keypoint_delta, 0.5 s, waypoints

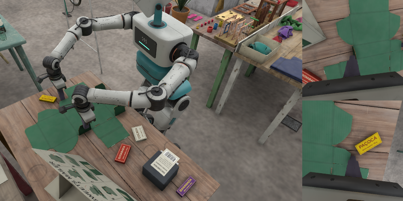R -469 910 882, -3 100 3, -63 -4 77, 0. L -273 857 645, -11 99 13, -63 -17 76, 0. Base. Camera 1722, 4 71 70, 100 -6 0

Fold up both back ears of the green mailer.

R501501499504500496498500503 L488529513466479543469490538 B500500500
